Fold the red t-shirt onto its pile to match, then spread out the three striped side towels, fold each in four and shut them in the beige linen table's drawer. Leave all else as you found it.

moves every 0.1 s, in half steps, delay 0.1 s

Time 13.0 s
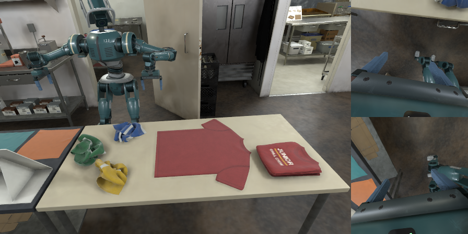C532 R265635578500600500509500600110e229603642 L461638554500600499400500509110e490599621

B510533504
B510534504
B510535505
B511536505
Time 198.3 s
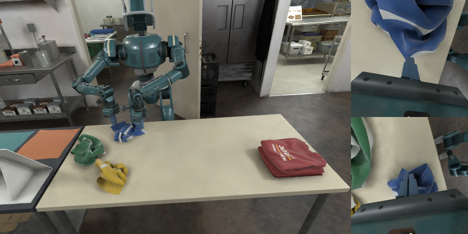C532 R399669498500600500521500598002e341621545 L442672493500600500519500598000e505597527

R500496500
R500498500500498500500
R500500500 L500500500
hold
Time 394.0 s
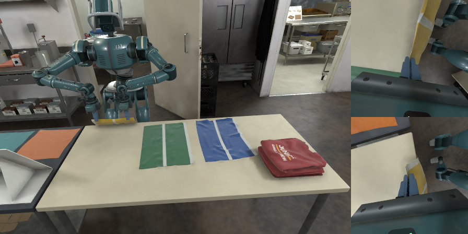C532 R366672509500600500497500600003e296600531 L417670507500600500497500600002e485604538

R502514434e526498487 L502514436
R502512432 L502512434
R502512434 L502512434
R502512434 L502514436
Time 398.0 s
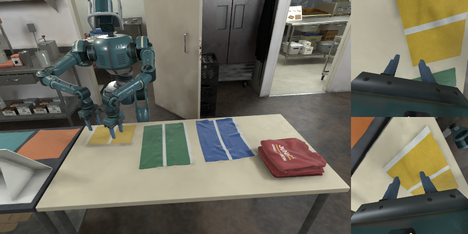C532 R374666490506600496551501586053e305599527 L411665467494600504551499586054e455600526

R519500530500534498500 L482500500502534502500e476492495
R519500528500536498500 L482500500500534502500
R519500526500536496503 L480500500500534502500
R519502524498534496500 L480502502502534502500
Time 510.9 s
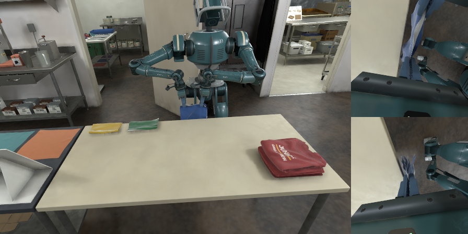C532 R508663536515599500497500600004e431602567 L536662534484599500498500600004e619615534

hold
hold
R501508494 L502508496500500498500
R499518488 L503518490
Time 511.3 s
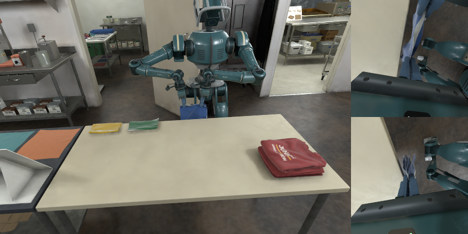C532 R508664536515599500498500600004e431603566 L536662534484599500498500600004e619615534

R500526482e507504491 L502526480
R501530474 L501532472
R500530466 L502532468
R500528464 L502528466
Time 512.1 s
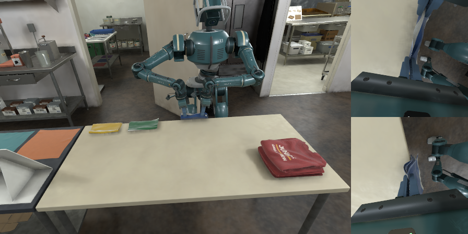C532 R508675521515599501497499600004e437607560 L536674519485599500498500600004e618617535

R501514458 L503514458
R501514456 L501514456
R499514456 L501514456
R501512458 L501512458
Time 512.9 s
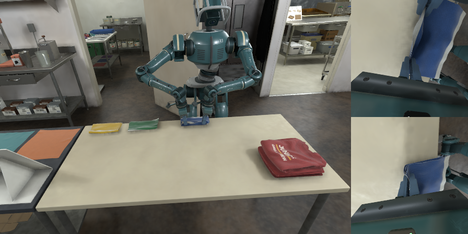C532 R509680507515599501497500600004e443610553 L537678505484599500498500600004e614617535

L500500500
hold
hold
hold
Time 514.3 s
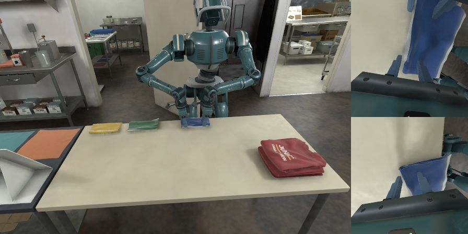C532 R508677504516599500498500600048e444610553 L537675502485599500497500600048e613616534

R493452487 L508450485500500498500
R491438491500500504500e493470493 L515438490498500496500
R489436495495500506500e491466495 L527432495497500494500
R490444497491500507500 L538438500497500494500
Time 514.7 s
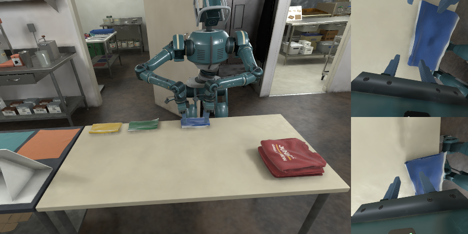C532 R506664502513599497497503600050e442604551 L541662501488599498497502600050e615610532

R492452501487500507500 L546444501493500493500e543466493
R492458501481502504500 L554450502489500493497e553466496
R494464499477502503500 L560458503489498495500
R494470499475502505496 L564464503487498494496
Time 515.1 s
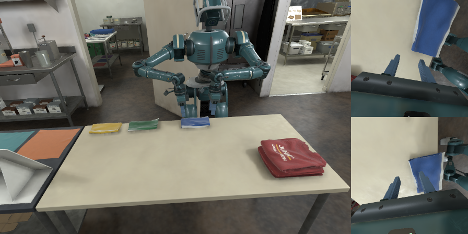C532 R505657502509598485498515599050e439600554 L551653501492599491497509600047e626603531

R496476500473500505500 L568470504485500494500
R496480502471500505500 L570474506485500494500
R498484502471502505500 L572480506485498494500
R498488502469502505496 L574484506485498492496
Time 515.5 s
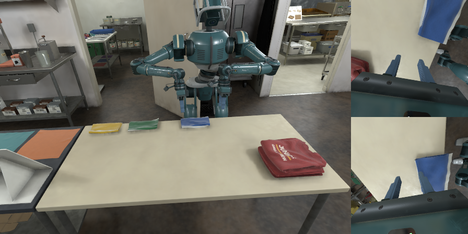C532 R504651502505592462498538593042e435599558 L568647503497597478496522597042e640600534

R498492500469502505500 L574490506485500492500
R500494500471502505500 L572492506485500494500
R500496502475502503500 L560496507486500496500
R500498502482500502500 L542500505490498497500
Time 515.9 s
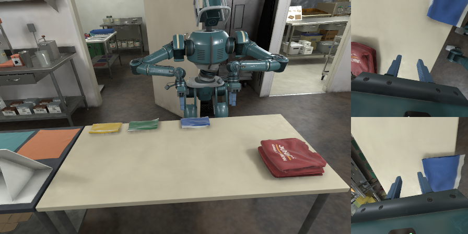C532 R504650502502583444498556583042e434600561 L582645504500594467497533594042e653599540

R500500500 L522500502
R500502500498500500497 L508500501498500498497
R500500500500500500497 L500500500500500500497
R500500500 L498500500500500500500
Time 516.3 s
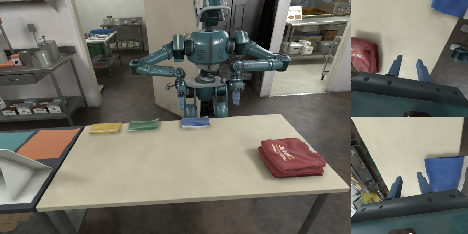C532 R504650502502582443498558582039e433601562 L584645504501594466497534594039e656598542

hold
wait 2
B499499500
B496496500
B491491500
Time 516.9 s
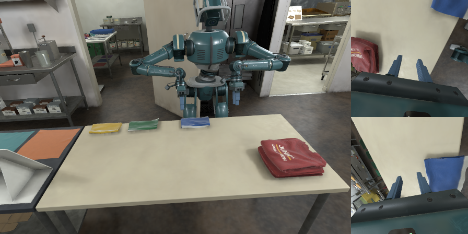C532 R503650502502582443498557582039e433601563 L583645505501594466497534594039e655598542

L500500502 B486486500
B482481500
B478477500
B475474500
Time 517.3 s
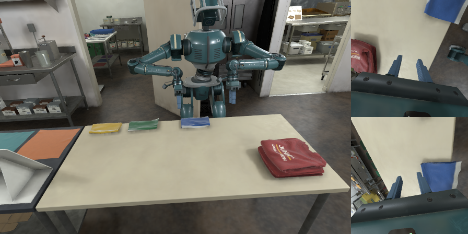C532 R495650510502582443498557582039e425601570 L576645512501594466497534594039e647598550

B472471500
B469467500
B466465500
B465464500
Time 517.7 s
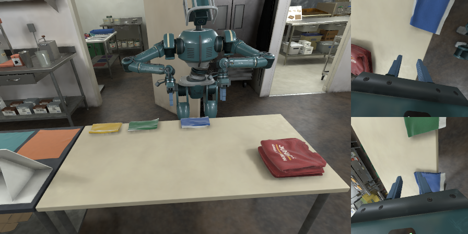C532 R481650522502582443498557582039e411601583 L562645525501594466497534594039e633598562

B464463500
B464462500
B464462500
B465463500
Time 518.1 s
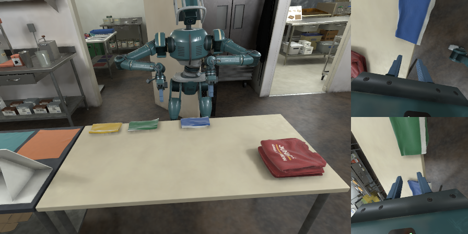C532 R467650536502582443498557582039e394601598 L547645538501594466497534594039e616598578

B466465500
B468467500
B470470500
B474473500
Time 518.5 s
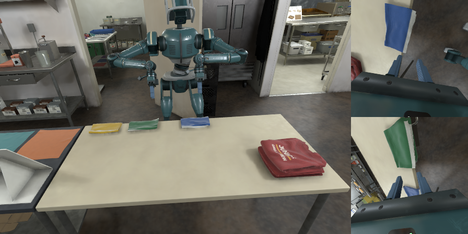C532 R450650551502582443498557582039e379601611 L530645554501594466497534594039e602598591

B477476500
B481480500
B485485500
B490490500
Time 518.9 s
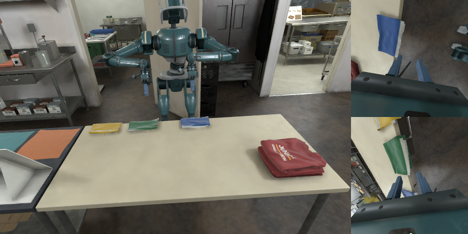C532 R441650560502582443498558582039e370601620 L521645562501594466497534594039e593598599

B495494500
hold
hold
hold
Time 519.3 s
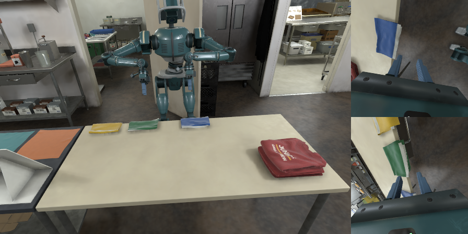C532 R439650561502582443498557582039e369601621 L519645563501594466497534594039e591598601

hold
hold
R486510500496500500500
R472524499492500499500
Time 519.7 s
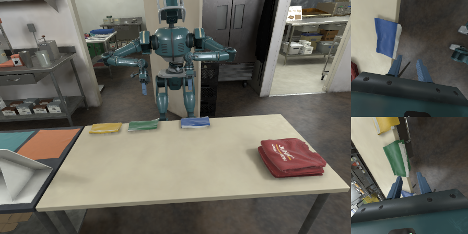C532 R439650561502582442498558582039e368601622 L520645563501594466497534594039e591598601

R456538497488500501500
R446548494484500500497
R443554491482500500500
R441556491480500500500
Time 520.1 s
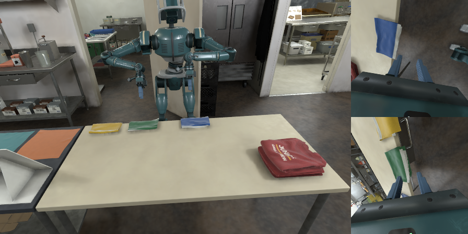C532 R428661559502574433498567574036e363601632 L520645563501594466497534594039e591598601

R443556489480500498500
R447558488480500498500
R449560488480502500500
R449560486478502500500
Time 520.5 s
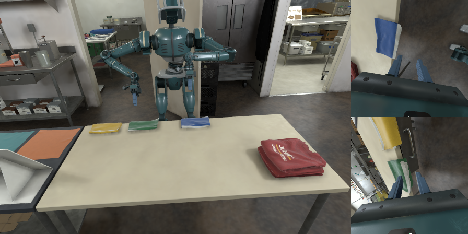C532 R417672557502565424499576565036e361603639 L520645563501594466497534594039e591598601

R454560483478500500500
R456560479478498500500
R459562475478500500500
R461560473478500501500e521546492
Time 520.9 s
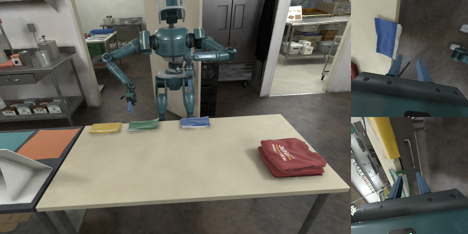C532 R407685553502552414499586552036e363611641 L520645563501594466497534594039e591598601

R472550479482500500500
R480534482486500500500
R489518491
hold
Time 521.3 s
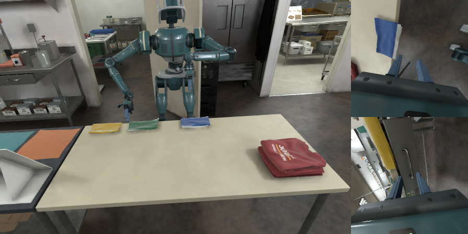C532 R401695549502541409499591541036e367618639 L520645563501594466497534594039e591598601

hold
hold
R501504490
R502510480500500500497
R504516468
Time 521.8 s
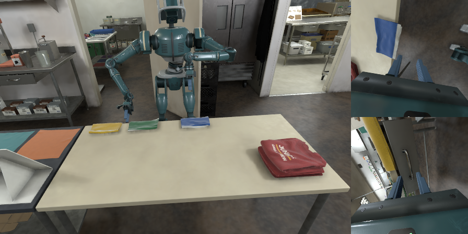C532 R402696547502541409499591541033e368619638 L520645563501594466497534594039e591598601

R505518460
R505520454
R503520454500500500496
R503522456
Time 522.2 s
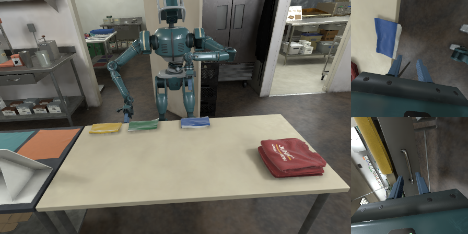C532 R403700539502541409499591541029e373624633 L520645563501594466497534594039e591598601

R501520456
R501520456
R501520458
R502516466e527512473
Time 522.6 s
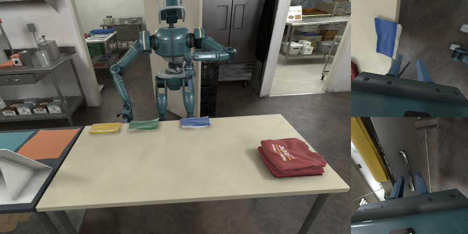C532 R403704529502541409499591541029e380629628 L520645563501594466497534594039e591598601

R501510474500500500497
R500506486
hold
hold
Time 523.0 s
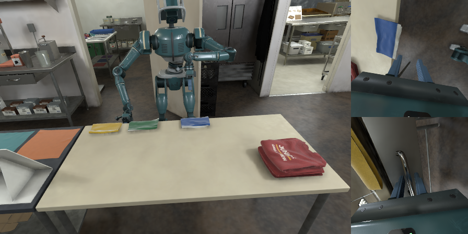C532 R403706525502541409499591541026e383630625 L520645563501594466497534594039e591598601

hold
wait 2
R500500500500500500488
R500500500500500500474
hold
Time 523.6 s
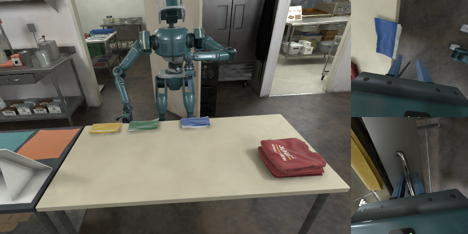C532 R403706525502541409499591541014e383630625 L520645563501594466497534594039e591598601

R500500502
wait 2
R500500504
R499500508
R499500512
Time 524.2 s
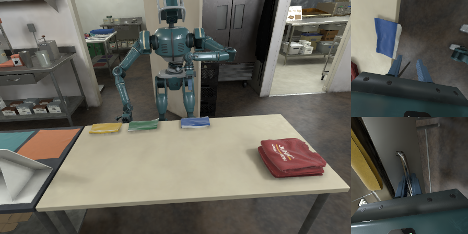C532 R403706525502541409499591541012e383630625 L520645563501594466497534594039e591598601

R498500514
R498500514
R498500514
R498500514
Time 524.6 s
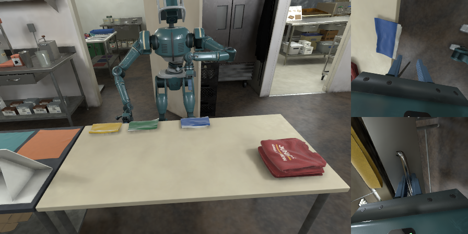C532 R403706528502541409499591541012e381630626 L520645563501594466497534594039e591598601

R498500514
R498500514
R498500514
R498500514
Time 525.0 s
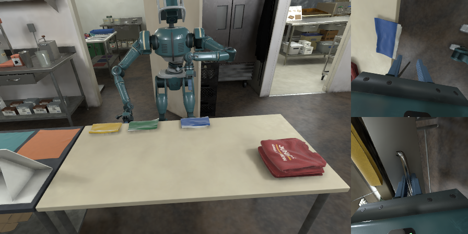C532 R403706530502541409499591540012e380629628 L520645563501594466497534594039e591598601

R498500514
R498500514
R501500512
R501500512
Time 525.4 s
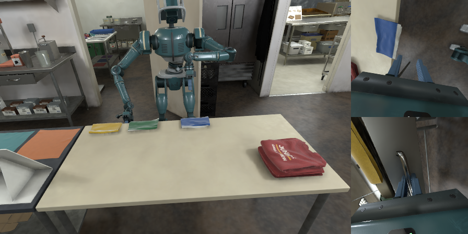C532 R403706532502541409499591540012e379629630 L520645563501594466497534594039e591598601

R500500514
R500500514
R501500512
R501500512
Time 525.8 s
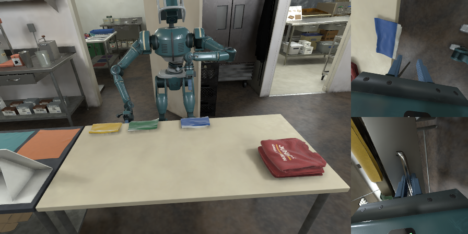C532 R403706535502541409499591540012e378629631 L520645563501594466497534594039e591598601

R500500514
R500500514
R501500512
R501500512
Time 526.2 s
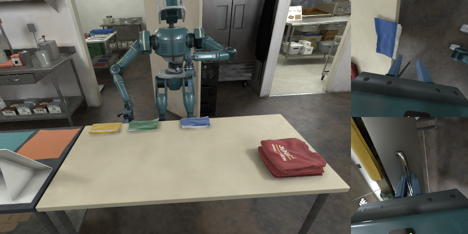C532 R402706538502540409499591540012e376628632 L520645563501594466497534594039e591598601

R500500514
R500500514
R501500512
R501500512
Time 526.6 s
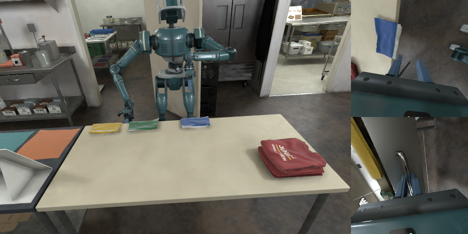C532 R402706540502540409499591540012e375628634 L520645563501594466497534594039e591598601

R500500514
R500500514
R501500512
R501500512
